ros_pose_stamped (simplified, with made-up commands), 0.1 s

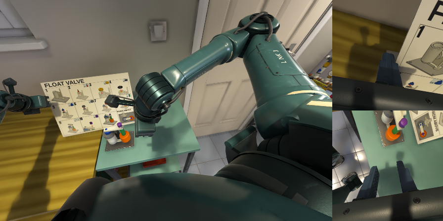R 357 -80 204, 38 18 -91, 89 -36 30, 34. L 750 241 150, 69 -20 -70, -27 -96 1, 0. Base. Head -30 45. Camera 99 -41 535, 61 -35 -71, -50 -86 0
right_pose: {position: {x: 0.3568, y: -0.0804, z: 0.2036}, orientation: {x: 0.796, y: 0.566, z: 0.212, w: 0.035}}
right_gripper: {position: 0.0342}
left_pose: {position: {x: 0.7498, y: 0.2413, z: 0.1504}, orientation: {x: 0.913, y: -0.124, z: 0.384, w: 0.056}}
left_gripper: {position: 0.0000}
base: {forward: 0.0000, left: 0.0000, turn_left: 0.000}
head: {pan: -0.528, tilt: 0.793}

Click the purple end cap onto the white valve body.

right_pose: {position: {x: 0.3567, y: -0.0804, z: 0.2037}, orientation: {x: 0.796, y: 0.566, z: 0.212, w: 0.035}}
left_pose: {position: {x: 0.7416, y: 0.2114, z: 0.1514}, orientation: {x: 0.913, y: -0.124, z: 0.384, w: 0.056}}
left_gripper: {position: 0.0005}
base: {forward: -0.0002, left: -0.0001, turn_left: 0.000}
head: {pan: -0.526, tilt: 0.791}
